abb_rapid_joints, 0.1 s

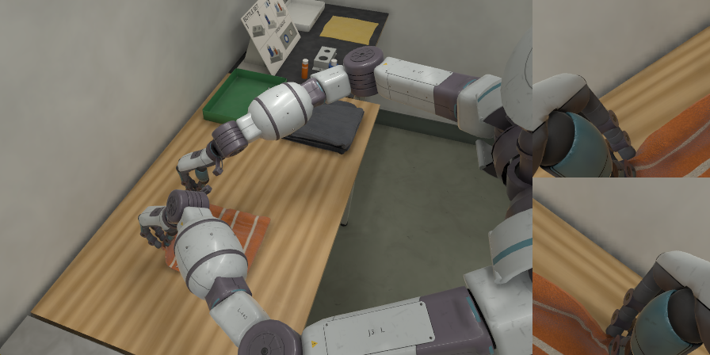R joints 91 44 -92 84 44 -50 61, 865 -253 98, 5 0 -100, 100 -4 5, 0, tips 21 47 153, 32 63 155, 7 59 154. L joints 81 19 -74 73 34 -61 52, 883 -36 100, 5 -2 -100, -99 14 -5, 0, tips 22 -44 154, 31 -65 155, 5 -63 156. Torso joints 514. Base. Camera 398 674 1136, 17 -69 -70, -97 -24 0
T_ROB_R: MoveAbsJ [90.9,44.4,-91.8,83.8,43.8,-49.8,60.6], vmax, fine, tool0;
T_ROB_R: g_MoveTo 0.0;
T_ROB_R: Set_thumb [21.5,47.3,152.5];
T_ROB_R: Set_index [31.7,62.8,154.6];
T_ROB_R: Set_middle [6.5,58.8,153.5];
T_ROB_L: MoveAbsJ [81.1,18.5,-74.3,73.4,33.8,-60.9,52.2], vmax, fine, tool0;
T_ROB_L: g_MoveTo 0.0;
T_ROB_L: Set_thumb [22.3,-43.8,153.7];
T_ROB_L: Set_index [31.2,-64.6,154.9];
T_ROB_L: Set_middle [5.5,-63.2,155.6];
Set_torso [514.3];
Set_base [0.0,0.0,0.0];

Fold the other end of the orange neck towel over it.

T_ROB_R: MoveAbsJ [91.2,47.0,-92.1,89.1,40.5,-50.9,64.3], vmax, fine, tool0;
T_ROB_R: g_MoveTo 0.3;
T_ROB_R: Set_thumb [23.5,69.5,144.0];
T_ROB_R: Set_index [29.0,46.9,147.7];
T_ROB_R: Set_middle [6.6,52.3,150.9];
T_ROB_L: MoveAbsJ [81.2,20.9,-75.3,79.0,32.0,-62.4,55.6], vmax, fine, tool0;
T_ROB_L: Set_thumb [24.3,-70.1,144.1];
T_ROB_L: Set_index [28.5,-48.7,148.4];
T_ROB_L: Set_middle [6.6,-52.9,150.3];
Set_base [-0.1,0.0,0.0];
